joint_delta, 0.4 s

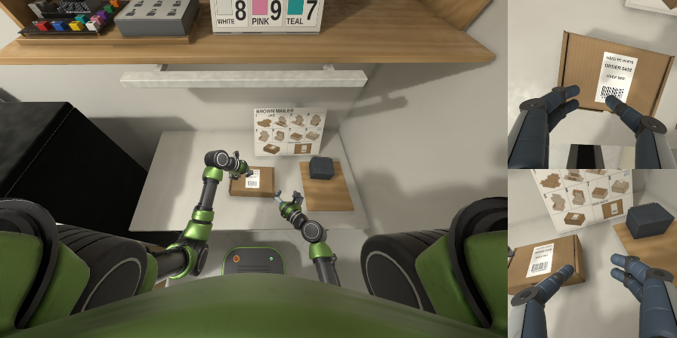R joints -5 -41 126 58 -37 51, 392 -157 181, 82 -7 -57, -14 -99 -8, 53, tips 0 -36 145, 12 34 146, -12 34 147. L joints -12 2 106 39 -87 106, 500 61 158, 17 -5 -98, 5 -100 6, 37, tips 0 28 146, 12 -26 147, -12 -26 147. Torso joints 735. Base. Head 0 60. Camera 97 -1 924, 50 0 -87, 0 -100 0

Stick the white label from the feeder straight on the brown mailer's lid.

R498500499498502500501t500500500i500500500m500500500 L659468546560501382501t500501501i500500500m500500500 B500500500
